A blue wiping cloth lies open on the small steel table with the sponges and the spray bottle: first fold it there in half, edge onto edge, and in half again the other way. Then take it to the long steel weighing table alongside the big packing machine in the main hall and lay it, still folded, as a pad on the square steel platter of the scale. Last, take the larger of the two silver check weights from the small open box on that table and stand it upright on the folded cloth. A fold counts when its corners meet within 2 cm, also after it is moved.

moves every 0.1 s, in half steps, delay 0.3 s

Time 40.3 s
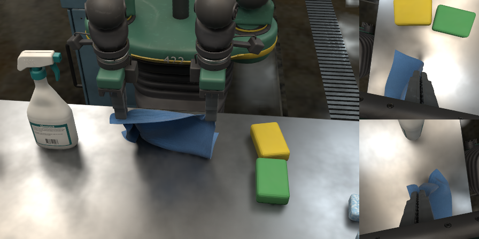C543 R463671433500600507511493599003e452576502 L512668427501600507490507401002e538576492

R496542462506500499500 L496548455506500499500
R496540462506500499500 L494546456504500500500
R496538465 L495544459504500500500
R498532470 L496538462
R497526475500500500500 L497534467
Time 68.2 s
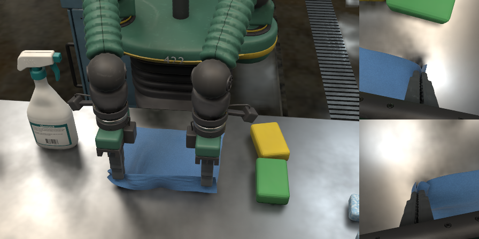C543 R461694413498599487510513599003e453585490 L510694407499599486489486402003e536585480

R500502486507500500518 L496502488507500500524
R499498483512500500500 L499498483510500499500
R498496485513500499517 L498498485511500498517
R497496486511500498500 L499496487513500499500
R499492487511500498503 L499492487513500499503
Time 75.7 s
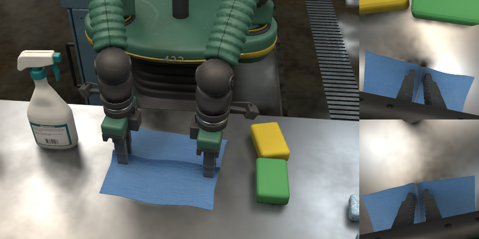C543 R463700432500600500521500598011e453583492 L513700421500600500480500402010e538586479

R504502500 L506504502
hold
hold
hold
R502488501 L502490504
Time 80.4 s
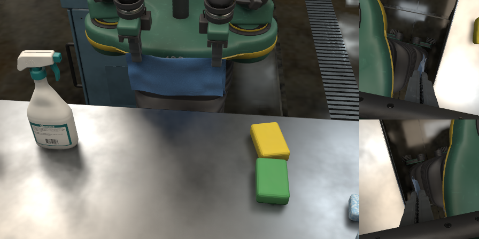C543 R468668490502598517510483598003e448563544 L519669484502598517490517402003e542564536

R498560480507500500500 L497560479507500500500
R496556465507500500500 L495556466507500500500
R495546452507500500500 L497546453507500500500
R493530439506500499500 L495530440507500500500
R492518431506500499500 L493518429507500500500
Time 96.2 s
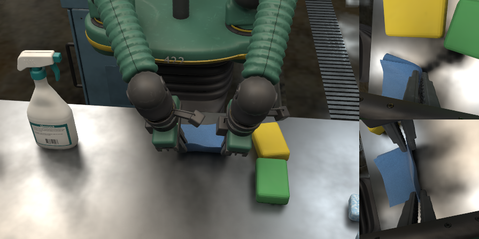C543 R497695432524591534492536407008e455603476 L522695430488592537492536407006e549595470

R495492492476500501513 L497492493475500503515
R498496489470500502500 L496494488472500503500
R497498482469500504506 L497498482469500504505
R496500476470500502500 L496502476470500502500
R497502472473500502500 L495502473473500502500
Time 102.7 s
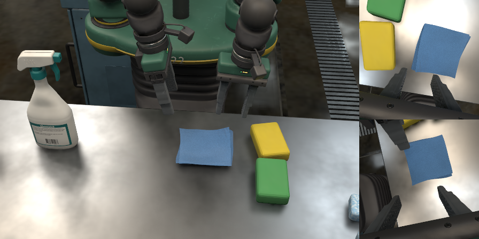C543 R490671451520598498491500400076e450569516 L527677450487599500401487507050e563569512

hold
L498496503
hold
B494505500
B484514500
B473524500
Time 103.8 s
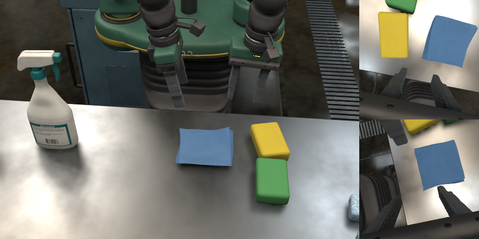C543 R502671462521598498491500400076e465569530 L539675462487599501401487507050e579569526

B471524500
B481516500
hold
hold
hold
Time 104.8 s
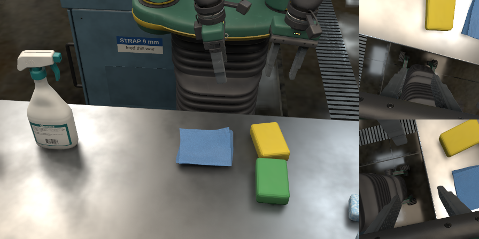C543 R523672480520598498491500400076e483569546 L559675479487599501401487507050e597569542

hold
hold
hold
R490498505502506497500 L488496493
R477498507505514492503 L475498480499500497497
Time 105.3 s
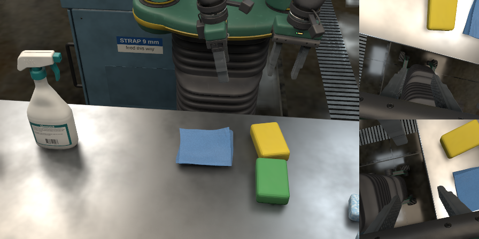C543 R524672480520598498491500400076e483569546 L560675480487599501401487507050e597569542

R459500509511526486500 L458498462500500496500
R445500512516534479503 L442496447499500494500
R437500514518540476500 L431496437497500493500
R434500515518542476503 L426496434497500493500
R437500514518542476500 L425498436497500493500
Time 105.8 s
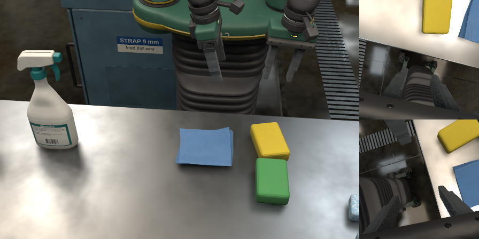C543 R518672482527596501478507403082e480568547 L554675474489599501401489507047e597573531

R444500514518540476500 L424500438497500493496
R455502512518538478500 L423506442499500494500
R466504509518536478500 L421512445499500494500
R474504507516536479500 L418516446498500496500
R477504507515534481500 L417518448498500496497
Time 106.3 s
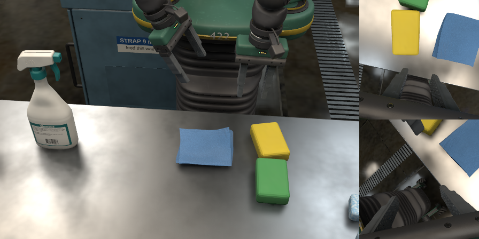C543 R502672485549587501448530420085e473568548 L535675457495600501400495507043e585584511

R480504506515532481500 L421516453498500496500
R481504504513530482500 L429514455
R485502505510524488500 L446512466497500498500
R492500505507516493500 L464506478
R498498503503508495500 L485500490
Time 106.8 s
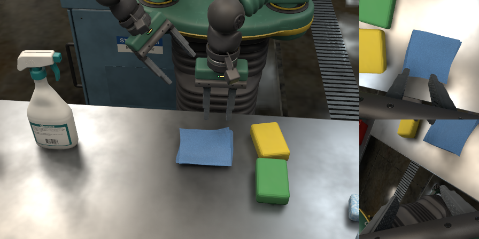C543 R495674486563577495434551445085e467569546 L513680443499600501400499507040e565601497

hold
hold
R503496502
hold
hold
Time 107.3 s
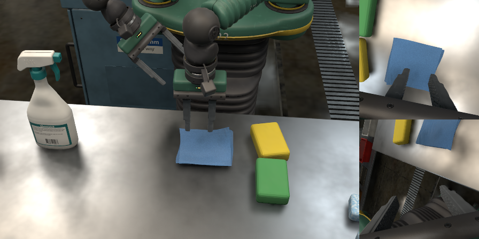C543 R493675486567574491432557454085e466570546 L507682439500600500400500507040e560606496

R503498502 L503496502
R507498500 L506496499
hold
hold
L502498504
hold
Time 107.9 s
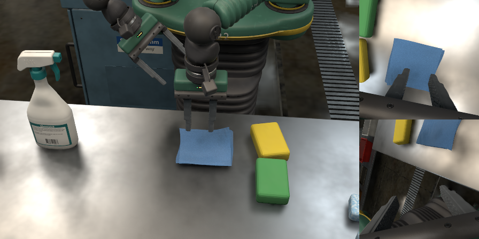C543 R494675486567574491432557454085e466570546 L507682438500600500400500507040e560606496

L503500502
R501500503502506497500 L503518502
R499504502507514493500 L502540504
R497508501510522488500 L501558503
R497510501512528484500 L502566501
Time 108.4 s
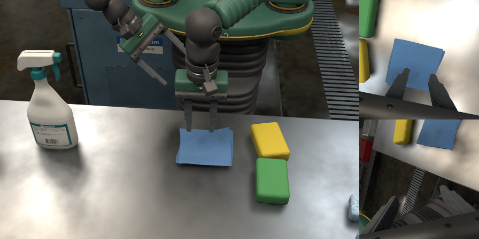C543 R494675486567573491432557454085e466570546 L507683438500600500400500507040e560606496

R496510500512530484500 L502554504
R496510500512530484500 L502536504500496500500
R496508500513532482500 L503516507499482502500
R494510501515532481500 L502504511497466501500
R493512500515534481500 L504500517498448499500
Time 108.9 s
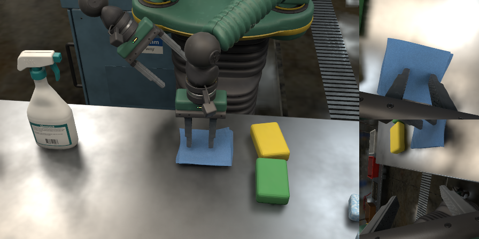C543 R493678486573566482432569476085e461572543 L507697439500600500400500507040e560611493

R494514498515536481500 L503500518500434500500
R494514498515536481500 L504500519502430501500
R491514499515534481500 L506500520500428500500
R492512497513532482500 L508498521501428498500e499484509
R494510498511526486500 L510498525501428498500
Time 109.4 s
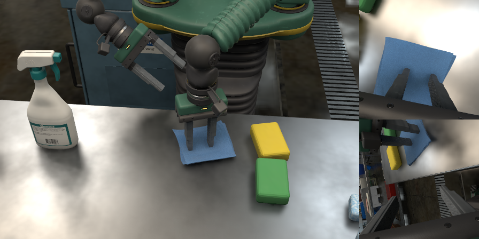C543 R491682485576556467443582506085e455575541 L507699442500600499406499465040e560606496

R497504501505516492500 L514500530502428501500
R501500503502506497500 L518500535500430500500
L521498537500430500500
R502496501 L522500540503434499500
L523500543503450499500
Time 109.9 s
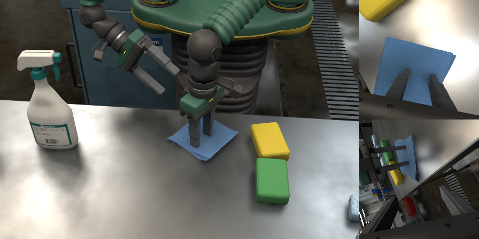C543 R489685485574550455457587526085e451577539 L509699448500600499447499415040e561598500

L522500547501468498500
L520500551
L518496547502496501500
L514486535
L509474520501506498503
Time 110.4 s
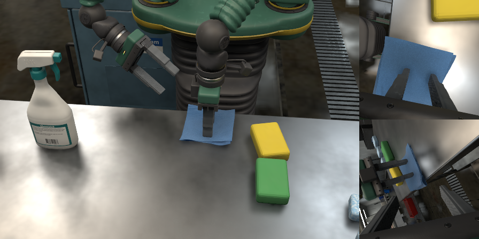C543 R489685485574550455457587526085e451577539 L514699458500600499489499401040e562589507

L503462507499522497500
L502456501498538496506
L502458497494552494500
L504464498494564491506
L504466498494570491500
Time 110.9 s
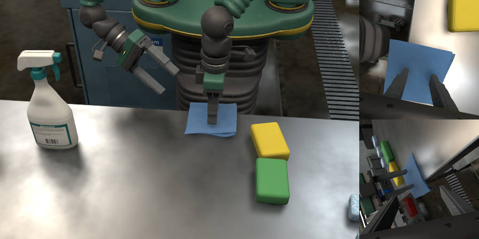C543 R489685485574550455457587526085e451577539 L517693464501600498480499402049e565584512

L502466497493570493506
L501468498491568492500
L501468498491568492505
L499466497492568490500
L500468496491566492503
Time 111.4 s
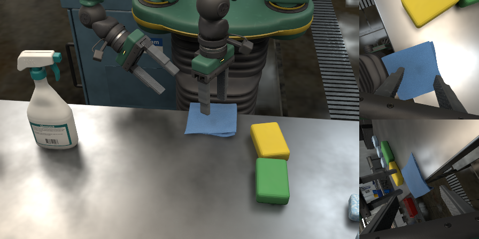C543 R489685485574550455457587526085e451577539 L517684463505599490428496430061e567580515

L501474498493554493500
L503482499494538494500
L500488500497518498500
L502494501
L502498501500500500500
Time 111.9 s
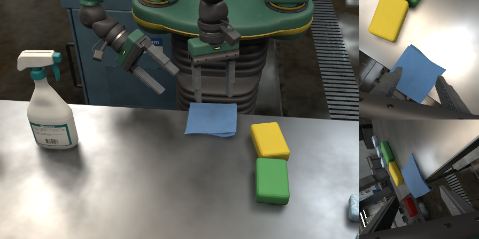C543 R489685485574550455457587526085e451577539 L516677462504598480402500480069e570577519

hold
L503498502499500502503
L508498505499500509500
L516500508500500519506
L528500513499498532500
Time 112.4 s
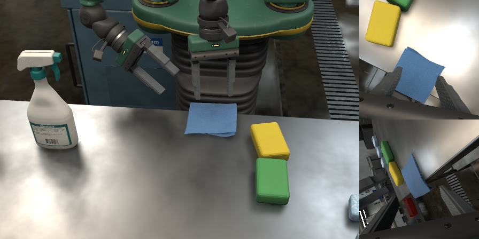C543 R489685485574550455457587526085e451577539 L516677461503598479401500485069e571577519

L536502518497498543505
L540502518497498550500e593488540
R503498502 L543502518497498553503e613506527
R507498500 L545504522497498553500e640528515
R510498499 L547508527497498553500
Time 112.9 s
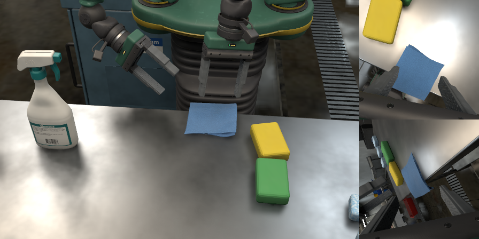C543 R489685485574550455457587526085e451577539 L522678464479595477405475484081e586572528

R516498501 L547512534496498554500
R521496501 L548516540496498554500
R523496501 L548518544496498552500
R522496499 L542516543497498546500e646670569
R516498501 L529512533499498535500e599650565
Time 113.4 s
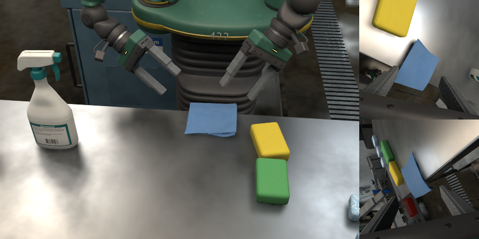C543 R491685484574550455457587526085e452577539 L533681471438574474427434484084e628590534

R508498503 L517508522501498522500e554606549
L506504513501500510500e523552524
R497498501 Le506514506
hold
hold
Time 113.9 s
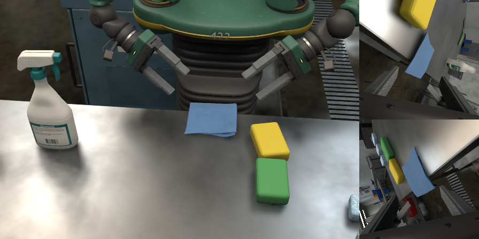C543 R495685484574550455457586526085e454577539 L542685479418550471452414484084e652622548

L499496502
hold
R498496503 L497496501
R496498502
hold
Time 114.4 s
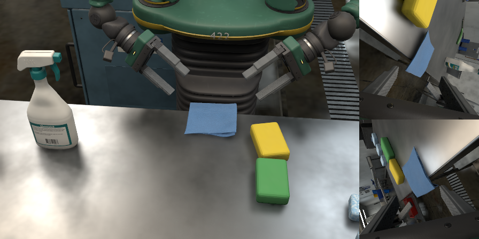C543 R495685484574550455457587526085e454577538 L542685479418550472453413484084e652621547

L498498503
hold
hold
R502506501498500496500 L497506501498500503500
R506522499495500492500 L493522500497500508500e513554499
R509538496493500489500 L489538498497500512500e518594502
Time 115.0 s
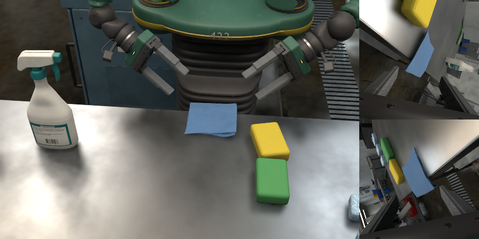C543 R495685484574550455457587526085e453577539 L542685479418550472452413484084e651621547

R510548495491500485500 L486548496495500516500
R517546492491500487500 L479546496493500515500e503608502
R525538487494502491497 L470538495496500510497e495576485
R531524484 L463526491500500504497e490536463
R535516482498500499487 L461516490500500500487
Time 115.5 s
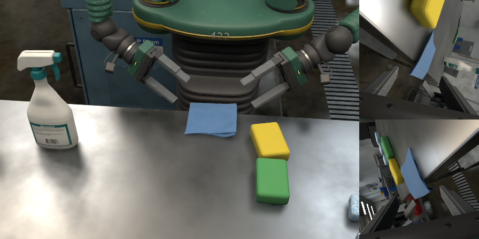C543 R497694483579540453465591521085e442591527 L539694478413541470462409487084e654644547

R531510484500500500500 L466508490
R521502492502500501483 L476502497498498499483
R514496500 L485498502
R511494502500500500479 L488494504500500500479
R509494501 L491494504
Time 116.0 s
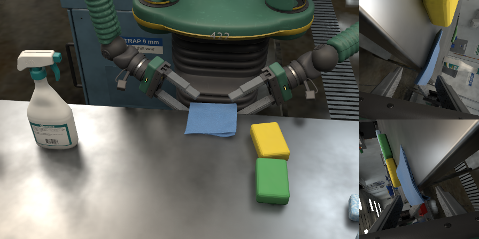C543 R505700478579537452468593519062e443597521 L530700475412538470464407488061e651647537

R506496502500500500477 L492496502500500500477
R505496503 L493496503
R505494503498500499490 L495494504500500500480
R505494503498500499493 L494494506
R503494502500500500495 L494496506
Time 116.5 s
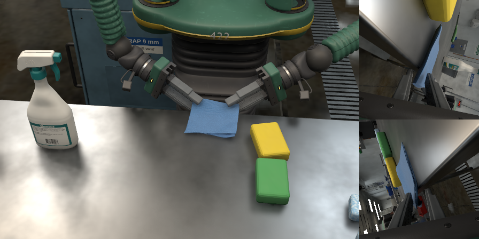C543 R508699478579538452468593519015e444597521 L528699476412537470465407488014e650645533

hold
R502496501 L497498501
hold
L499498502
R499498502500500500490
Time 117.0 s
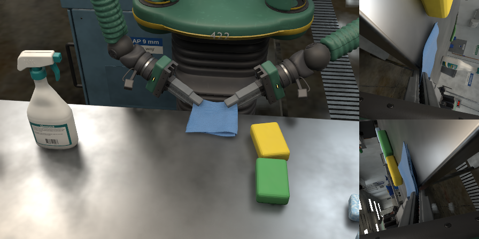C543 R509698478580537452468593519005e444596521 L527698476412537470465407488005e650644533

hold
hold
R498492499 L497494501
R499484497502500501500 L497486498
R498472492501500503500 L498470492500500496500
R499458487502500504500 L500456486500500496500
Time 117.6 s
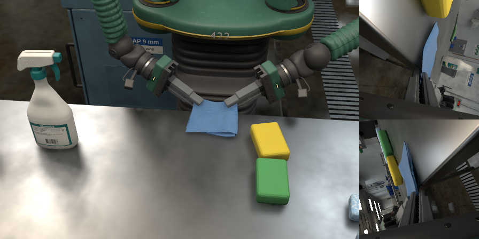C543 R509698478580537452468593519005e444596521 L527698476412537470465407488005e650643532

R497444479502500504500 L497444479500500496500
R498434470502500504500 L495436471502500494500
R496428462503500507500 L496428462502500494500
R494424454503500507500 L494422454502500494500
R494420449503500507500 L494420449503500492500
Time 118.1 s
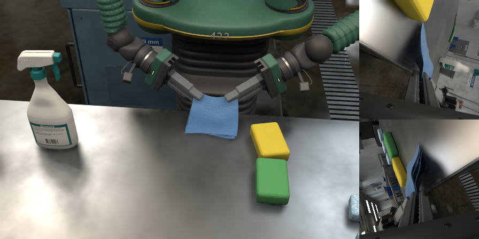C543 R509688474578541453465591521004e452584529 L526688472414541470461409487005e647630529

R495418447503500507500 L495418447503500492500
R497416448503502507500 L494416449503500492500
R499414450503502507500 L496414450502498494500e472454485
R499416452504500505500 L498418451502498494500e472458485
R497420456504500505500 L498422454502500494500e471466482
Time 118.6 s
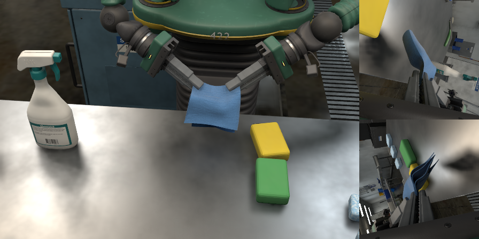C543 R507668461575547455459588524004e463573540 L525668459417548472455412485005e641616525

R497436463502500504500 L497434463500500496500
R497454475 L499452476500500496500
R499472487500500500500 L501472487
hold
hold
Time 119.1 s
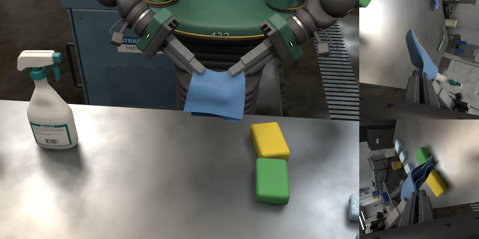C543 R507649449573553456455585527004e467570544 L524649447419552472450415483005e634608521

L499498502
hold
hold
hold
R499496502 L498498503
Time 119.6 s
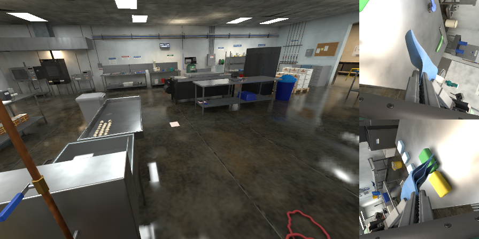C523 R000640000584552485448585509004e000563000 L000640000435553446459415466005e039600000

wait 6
L498498501
hold
B500502501
B501509504
B502520508
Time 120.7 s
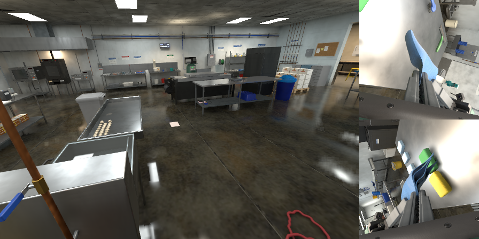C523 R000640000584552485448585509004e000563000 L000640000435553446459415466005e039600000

R508498504500502503500 B503531513
B504541518
R516496508 B505549521
B505555524
B505560527
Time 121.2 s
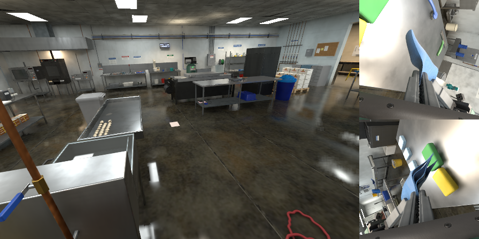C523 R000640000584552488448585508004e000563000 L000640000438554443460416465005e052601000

B505563528
B506565529
B506565529
B505563528
B505559526
